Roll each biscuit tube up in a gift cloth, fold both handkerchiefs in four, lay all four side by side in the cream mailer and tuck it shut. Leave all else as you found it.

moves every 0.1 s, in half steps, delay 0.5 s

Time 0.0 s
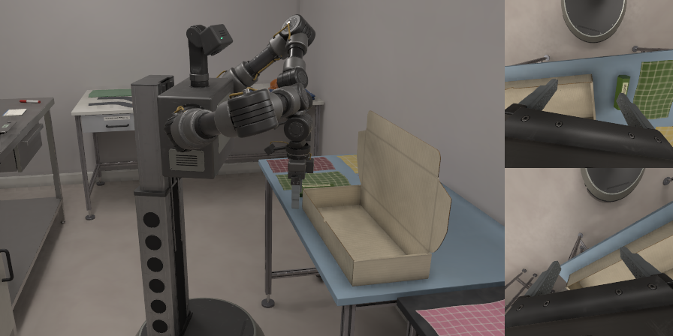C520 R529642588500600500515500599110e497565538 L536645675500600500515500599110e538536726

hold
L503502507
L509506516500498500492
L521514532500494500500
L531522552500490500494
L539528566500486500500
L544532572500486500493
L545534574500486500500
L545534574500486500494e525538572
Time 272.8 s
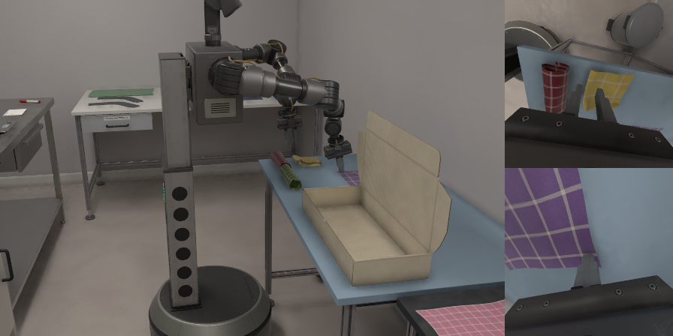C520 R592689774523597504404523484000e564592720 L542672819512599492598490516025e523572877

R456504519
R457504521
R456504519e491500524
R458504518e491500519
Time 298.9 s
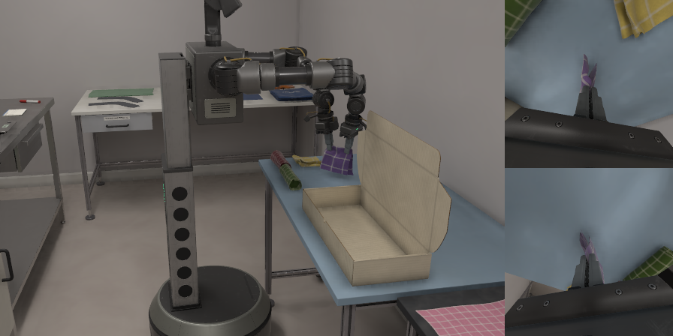C520 R596660753494599516434508426003e572569692 L581660767518598494567492574003e544573823

R510502498505532491500 L531502511505532491500e500486500
R513500499505532491500 L531502511505532491500e500486500
R511502500503530492500 L530502509505532491500e500492504
R510502498503530492500 L530500509502530490500
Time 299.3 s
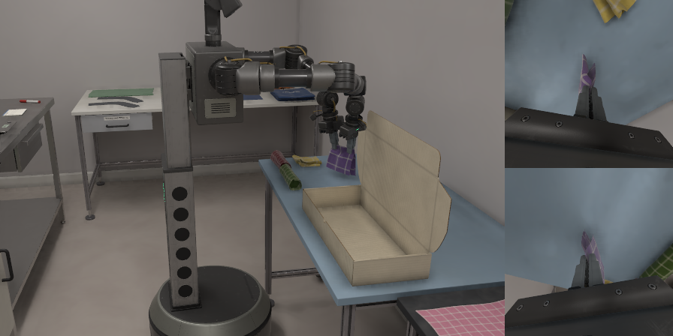C520 R598660753501598521421514441003e572571687 L586660769520598494579487560003e544572823

R509502500502530490500 L531500506502530490500
R509502500502530490500 L529502507502528490500
R507502501501524493500 L522502506501522493500
R504500500502516495500 L515500504500516496500
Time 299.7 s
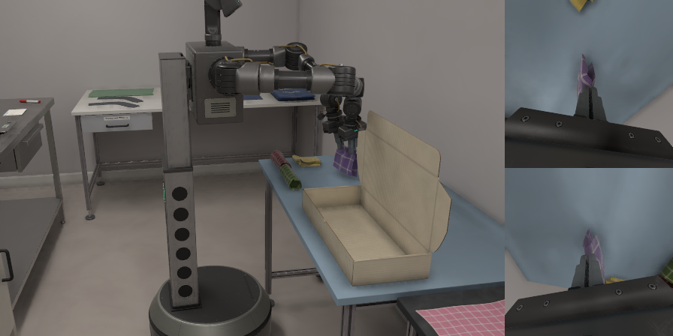C520 R601660752512597522411520460003e572573683 L592661771524597492590481540003e544569822

R503498501501508497500 L509500500501510497500
L503500501
hold
hold
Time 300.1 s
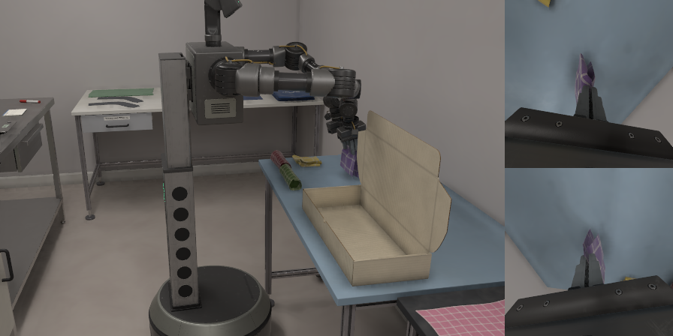C520 R602661752522595521406526479003e572575682 L598661772529595489594474521003e544569824

hold
hold
hold
hold
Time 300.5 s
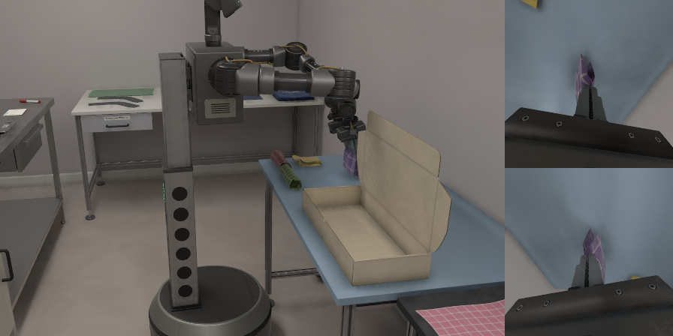C520 R603661752524595520405528484003e572575683 L600661772529595487595473515003e544569824

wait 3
R500506500500500496500 L502504499500500496500
R499512498502500488500 L502510499502500488500
R499518498503500481500 L499518498504500483500
R497520497504500479500 L495522498504500479500
R488522497504500483500 L488522497503500481500
R480520494503500488500e497512488 L479520496502500488500
R473516494501500493500 L473516494501500493500
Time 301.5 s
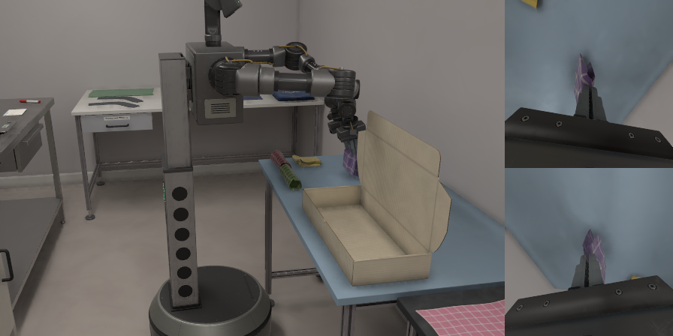C520 R603661752526594520406530484003e572576682 L600662772531594487594471515003e544570825

R471512493500500496500 L471512493500500496500
R468510492 L466510493
R466508493 L466508493e501498502
R465508494 L466508493
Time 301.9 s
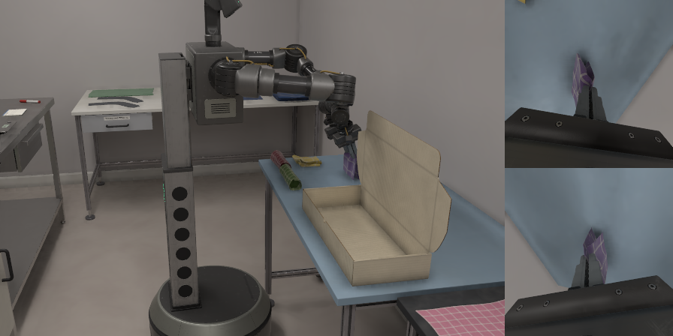C520 R602666752538590522410541485003e571580679 L598666772543590489590459515003e544573827

R465508494 L466508493
R464510492 L464508492
R466510491 L464508492
R464512492 L462512493
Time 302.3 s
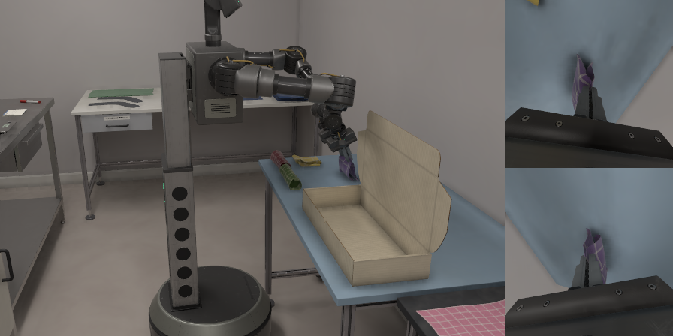C520 R597668751540589522411544485003e571581678 L593668770545589489589456515003e544575828

R462514493 L462514493501500502500
R462516493499500503500 L462516493
R461518491 L461516491e502506490
R461520491 L461520491499500503500
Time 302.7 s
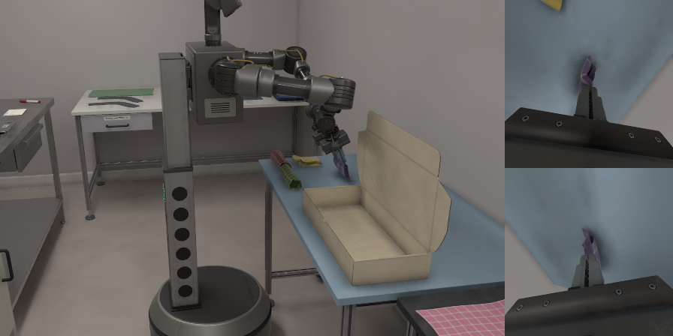C520 R589670749540589522411544485003e571583677 L586670769545589489589456515003e543575828

R462522493501500502500 L462522493
R465526494 L463528494
R465530494e497520508 L463530494
R465532494498500501500e498524510 L465532494501500502500
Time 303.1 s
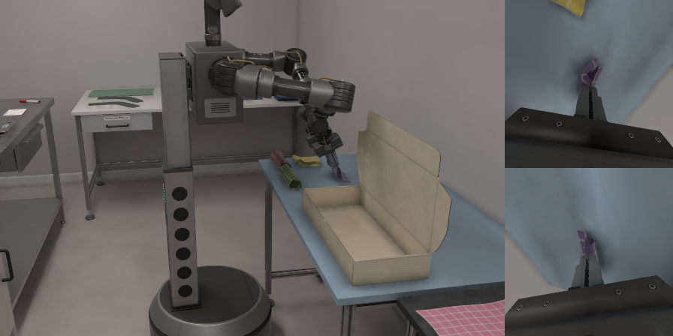C520 R582672748540589522411543485003e570585677 L579673768545589490589457515003e543577827

R465530494499500503500e493526509 L465530494
R462530493e493528505 L464530492
R466530493e493526505 L466530493499500503500
R472524495 L473524494
